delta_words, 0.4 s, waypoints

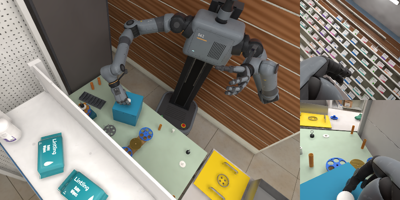R -38 882 585, 35 92 14, 26 4 -96, 14, tips 17 23 123, 25 63 125, 6 45 64, -14 43 56. L 347 454 449, -100 1 -10, -9 21 97, 96, tips 17 13 122, 29 -106 123, 6 -107 125, -18 -107 121. Camera 1049, 10 82 56, 99 -12 0

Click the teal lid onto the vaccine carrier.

R down 13 away 1 tipaway 0 close 14t502512497i499490497m500500500r500500500 L left 1 near 1
